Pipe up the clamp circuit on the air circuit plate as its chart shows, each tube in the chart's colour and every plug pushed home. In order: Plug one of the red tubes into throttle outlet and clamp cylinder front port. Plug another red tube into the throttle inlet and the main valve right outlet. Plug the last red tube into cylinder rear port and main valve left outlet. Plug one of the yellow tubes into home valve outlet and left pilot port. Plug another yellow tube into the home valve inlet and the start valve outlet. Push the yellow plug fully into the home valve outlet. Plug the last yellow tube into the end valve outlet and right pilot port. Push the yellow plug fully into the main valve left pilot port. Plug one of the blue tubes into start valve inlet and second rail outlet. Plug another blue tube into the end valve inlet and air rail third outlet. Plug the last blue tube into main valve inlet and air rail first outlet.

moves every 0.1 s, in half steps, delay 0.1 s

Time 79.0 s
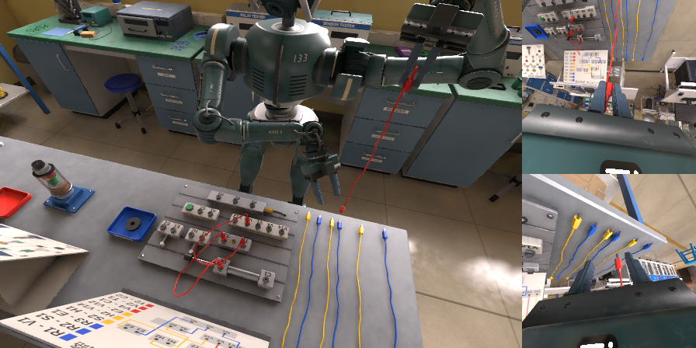C548 R556655363531577444587501549056e464610396 L570559358463576447582500443014e642569405

hold
hold
hold
hold
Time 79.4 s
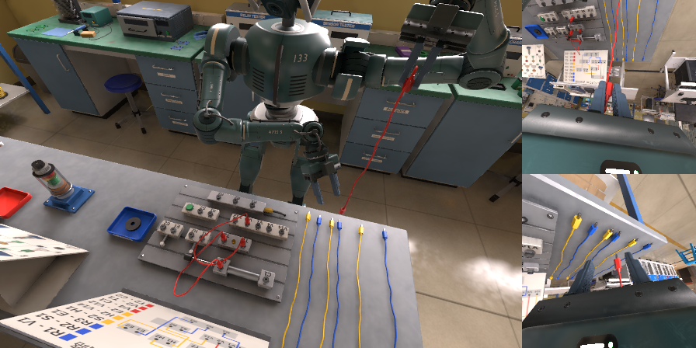C548 R556655363531577444587501549056e464610396 L570559358463576447582500443014e642569405

hold
hold
hold
hold
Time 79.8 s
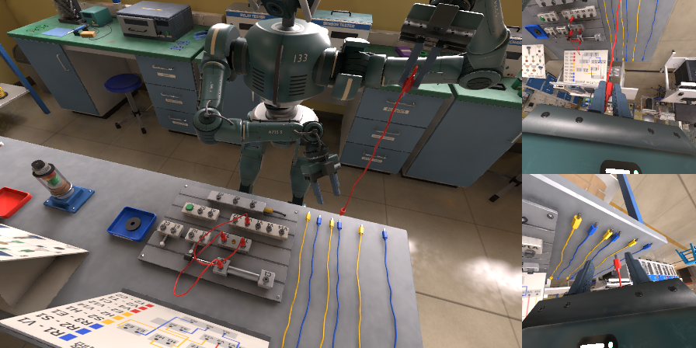C548 R556655363531577444587501549056e464610396 L570559358463576447582500443014e642569405

hold
hold
hold
hold
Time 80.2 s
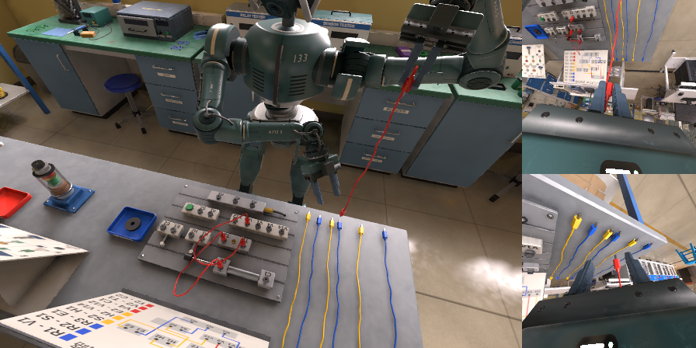C548 R556655363531577444587501549056e464610396 L570559358463576447582500443014e642569405

hold
hold
hold
hold
hold
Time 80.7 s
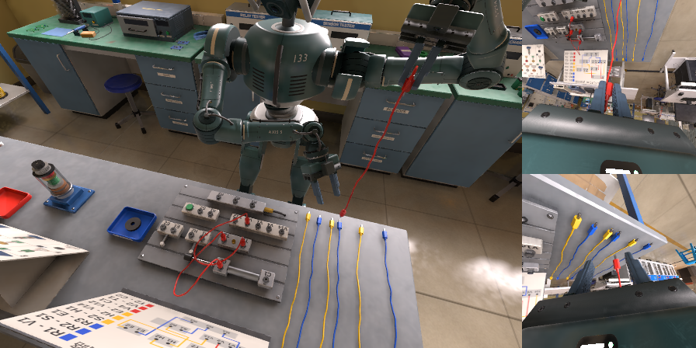C548 R556655363531577444587501549056e464610396 L570559358463576447582500443014e642569405

hold
hold
hold
hold
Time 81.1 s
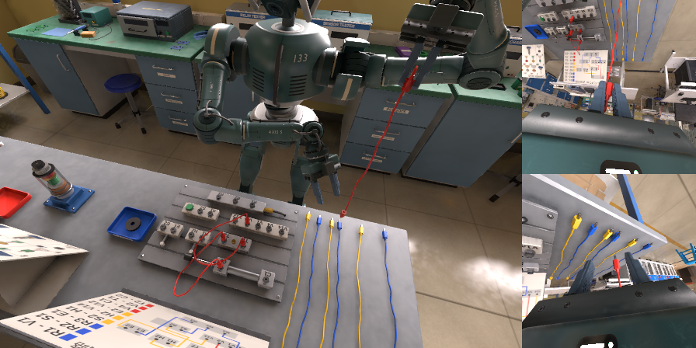C548 R556655363531577444587501549056e464610396 L570559358463576447582500443014e642569405

hold
R507504493502500499478
R516508484
R526512472504498499500 L500500500
R532514462506498501487
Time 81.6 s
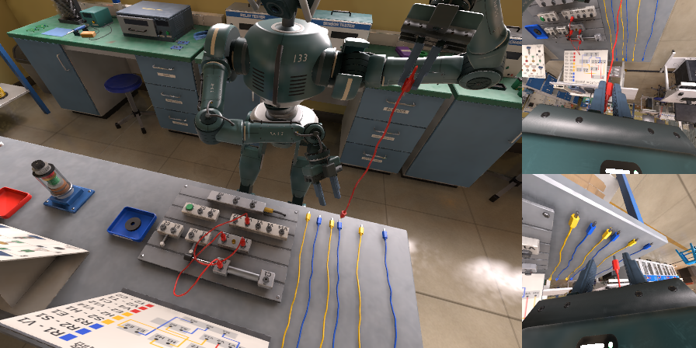C548 R557656361531577445587500549043e466611396 L570559358463576447582500443014e642569405

R533512460506500501500
R527506462
R518502473
R510502483
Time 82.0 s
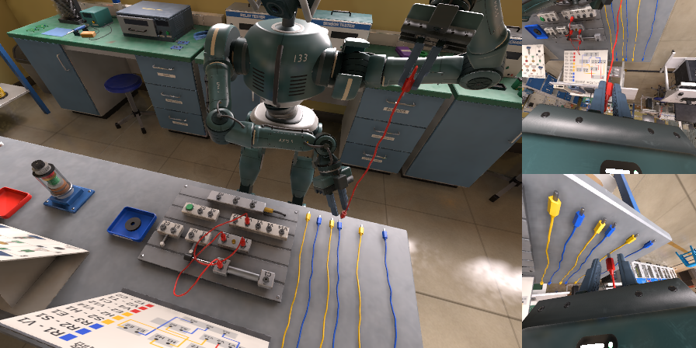C548 R564659353531579448587499550030e474611396 L570559358463576447582500443014e642569405

R504500492500500500500
hold
hold
R500500500500500500470
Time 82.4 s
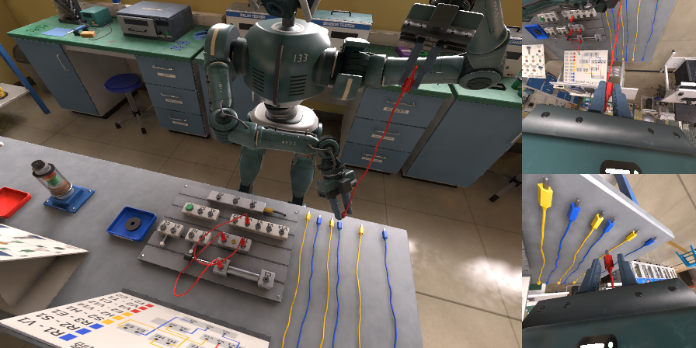C548 R565659351531580448587499550030e476611397 L570559358463576447582500443014e642569405

hold
hold
hold
hold
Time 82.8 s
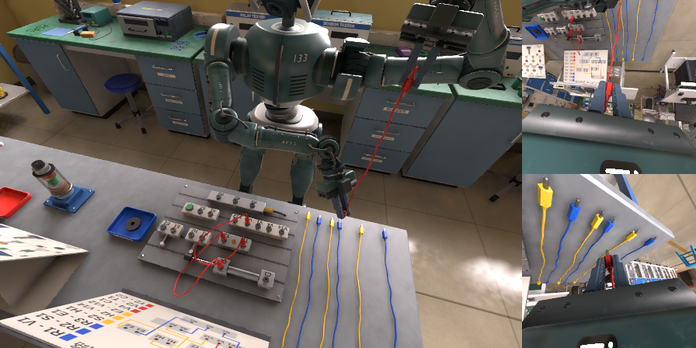C548 R565659350531580448587499550014e476611397 L570559358463576447582500443014e642569405

hold
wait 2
R489490505500504500500 L491512494
R476478512500508500500 L479528488500496500500
R458462520498514501500e464480491 L462550478500494500500
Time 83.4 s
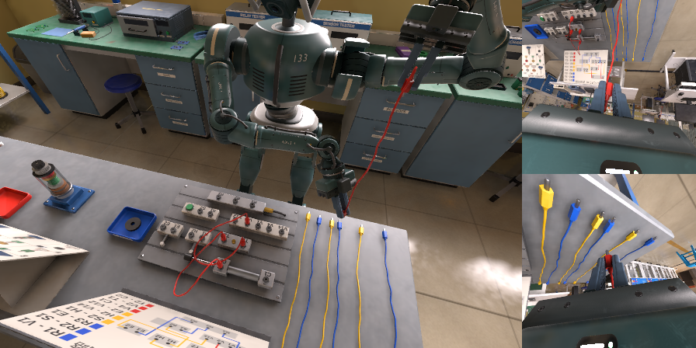C548 R565658351530580448587499549013e475611396 L570560358463576447582500443014e642570405

R444448528498518501500 L451568469500492500500
R432444531500522500500 L443578464500490500500
R423448530500524500500 L440582464500490500500
R414464524498524501500 L440582464498490501500
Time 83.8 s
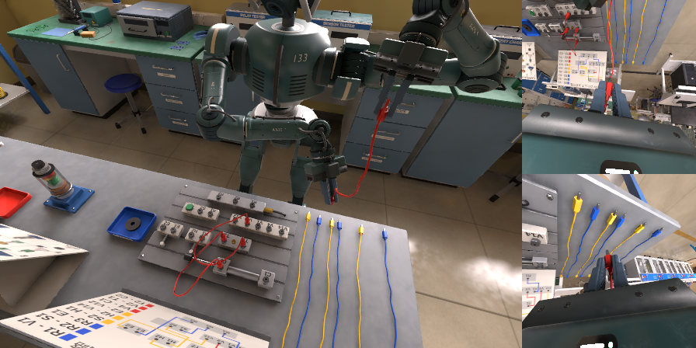C548 R553648357523579443593499537013e465607395 L560574351466577445585500448014e640570401

R407480517498524501500e436490503 L441582466498490501500
R399488513498524501500e430492508 L441582466500492500500
R395494511498526501500e426498513 L440582464500492500500
R393498512500526500500e425502519 L440582464498490501500e451498449
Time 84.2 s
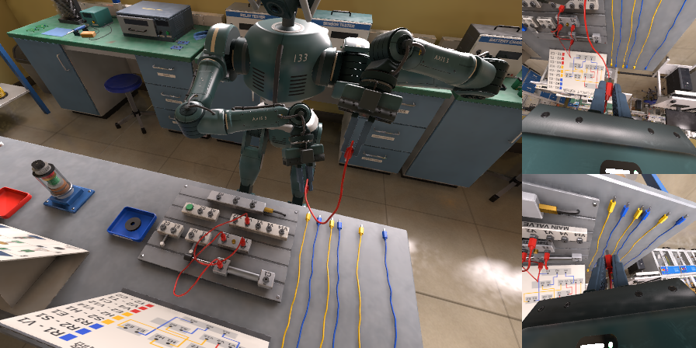C548 R532642361513578439598500520013e451605395 L546593344471576443589500454014e634570392

R393498512500524500500e426502523 L442582463498490501500e449498448
R393498512498524501500e425498529 L442580463498490501500
R396498512498526501500 L442582463500490500500
R396498512501526502500 L442582463500490500500
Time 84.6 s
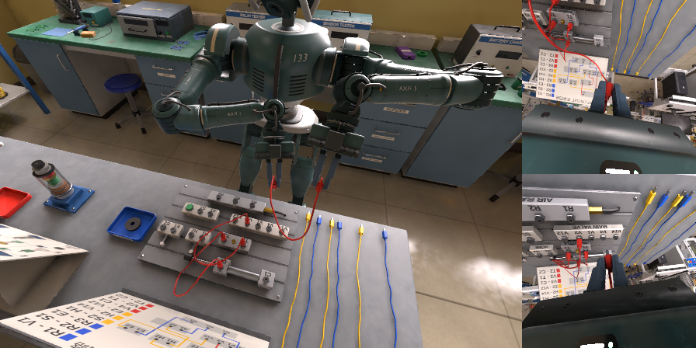C548 R509641364501577437600499501013e434605401 L533611336475576440592500461014e622571380

R394498514501524502500 L441582461498490501500
R399498513498524501500e432496546 L439582462498490501500
R408498511498522501500e441490544 L442582463500490500500
R430498508500516500500 L446580458500490500500
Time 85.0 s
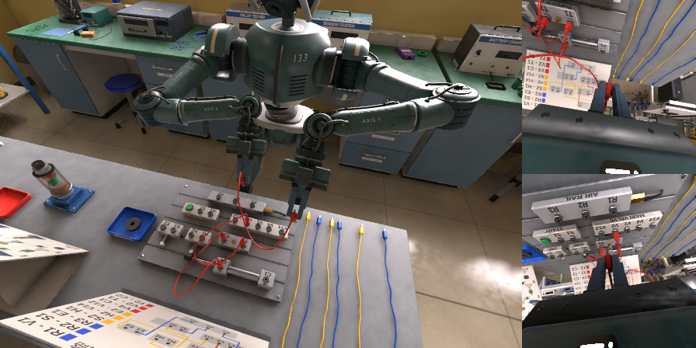C548 R486640367489577437598500482013e418605410 L520630328479576438595500468014e606577369

R456498504500510500500 L452578453498492501500
R480500502 L463574445498494501500e447540484
L474568440e456530490
L484558443
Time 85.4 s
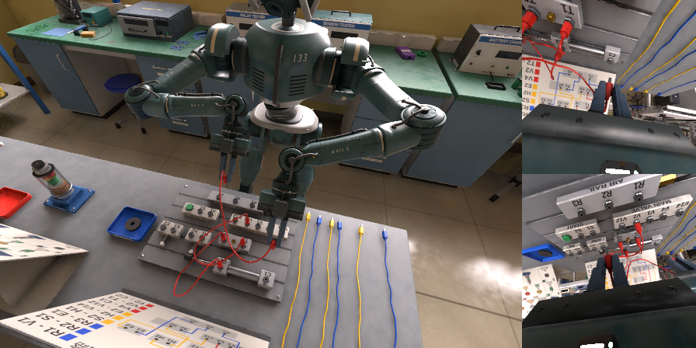C548 R475640369484577438597500474013e411603416 L509648318483576437596500473014e591586364

L488548452
R500498500 L493532466
L498520480
L500508490
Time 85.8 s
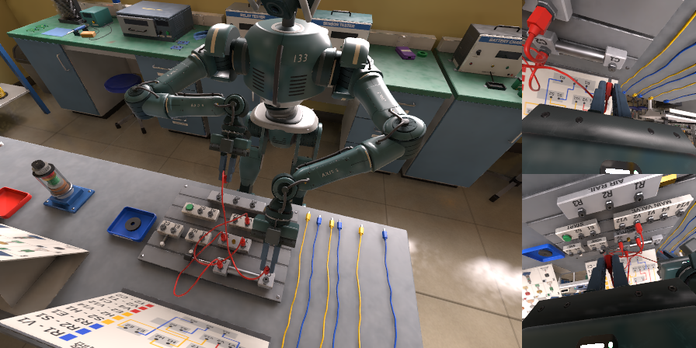C548 R475640369483577438597500474013e411604416 L506659308483576437596500473014e585592363

hold
hold
L500504500
L500508500
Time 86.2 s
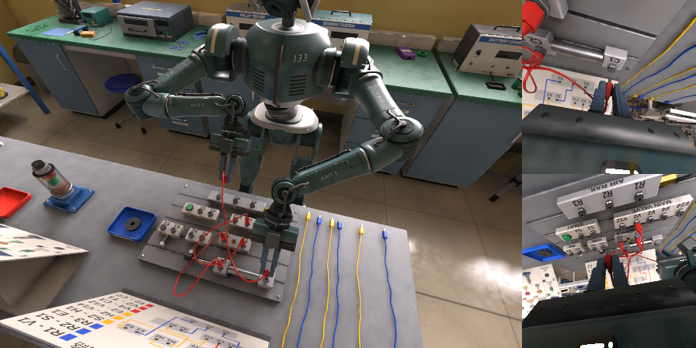C548 R475640369484577438597500474013e411604416 L506660307483576437596500474014e584593363

L500514500498500501500
L500516500
L502516499
L500512500
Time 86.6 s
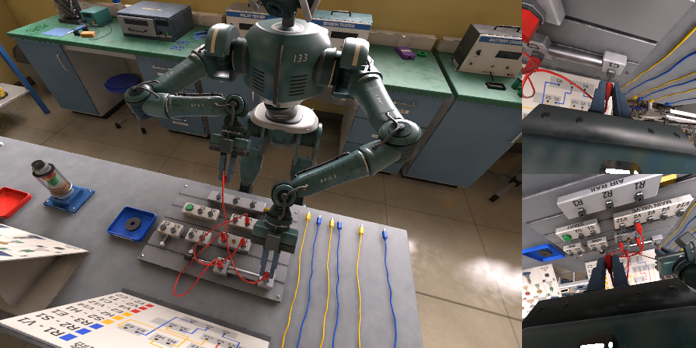C548 R475640369483577438597500474013e411604416 L506663307482575436596500473014e584595363

L500510500
L502508499
L500508497
hold
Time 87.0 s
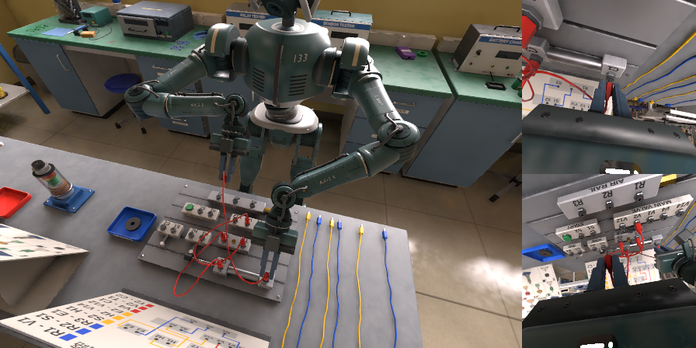C548 R475640369483577438597500474013e411604417 L506665307482575436596500473014e584596363

hold
L502508499
L500512500
L500520500
L500524500
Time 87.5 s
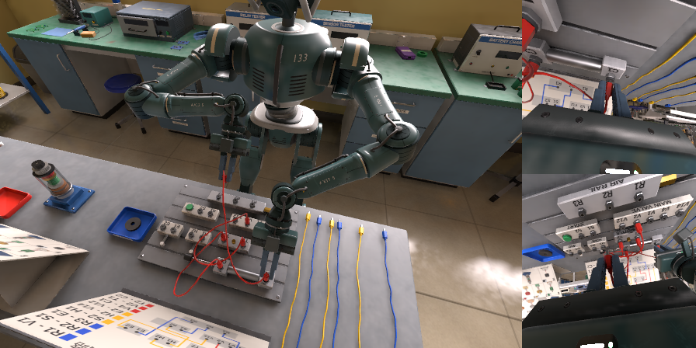C548 R475640369483577438597500474013e411604417 L506665307482575436596500474014e584597363

L500526500502500499500
L502526499
L502514499
L502508499e500494500
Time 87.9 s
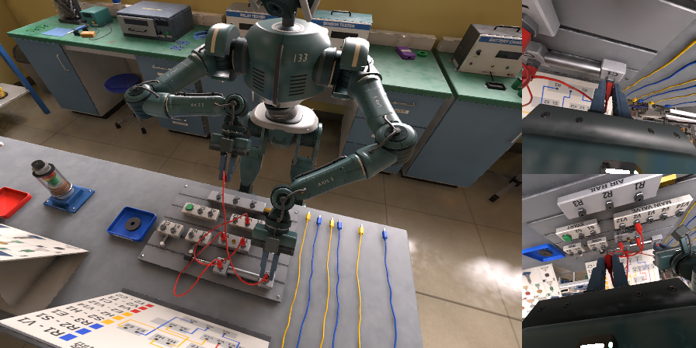C548 R475640369483577438597500474013e411604416 L506667307483574435596500474014e583598363

L502504499e496490498
L502500499e496492498
L500498497e500498500
hold
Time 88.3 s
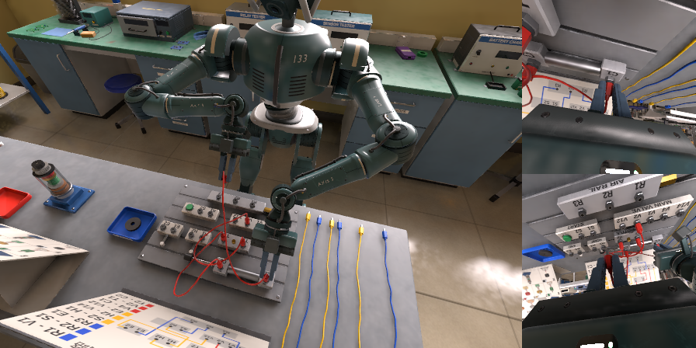C548 R475640369484577438597500474013e411604416 L506667307483575436596500473014e583597363

hold
hold
L502498499498500501510
hold
hold
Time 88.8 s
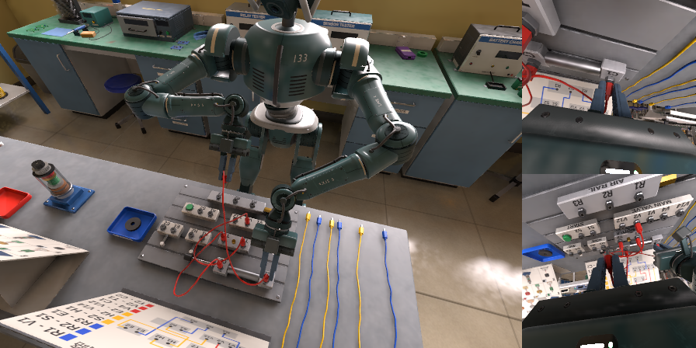C548 R475640369484577438597500474013e411604416 L506667307482575436596500473014e583597363

hold
L501498504
L503490510
L505474521502500499500
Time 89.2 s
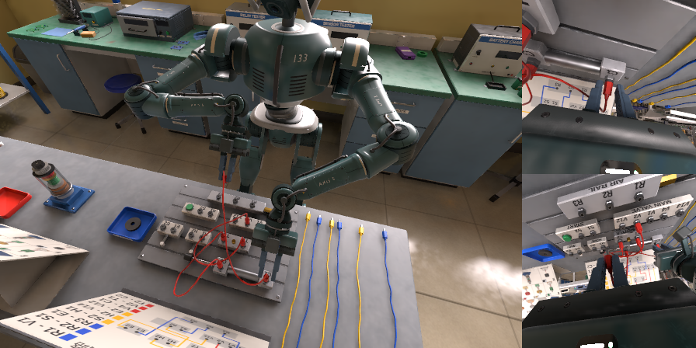C548 R475640369484577438597500474013e411604416 L506666307482575436596500473024e584597363

L507456534506500498500
L511444544512500496500
Re500498500 L519434548521500495500e524450503
L531438551523500494517e537450508
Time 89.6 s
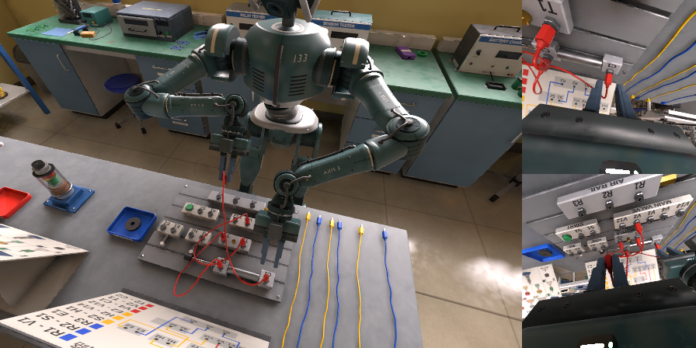C548 R475640369484577438597500474013e411604416 L508657314483578439596500474024e588591363

L547454555518500494500e551460513
R509502496 L562472559512500496500
R522506487 L572480557509500499500
R544516476 L578488558508500497500
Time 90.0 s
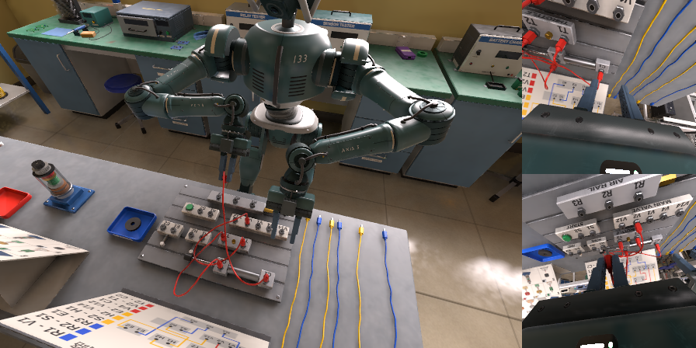C548 R475640368484577438597500474013e411604416 L518646326486585450596500474041e599583366

R568524461 L578488558506500498500
R584530453e582516447 L579490559506500498500
R590532451e586512452 L579490559508500497500
R589530449e589514459 L579490559508500497500
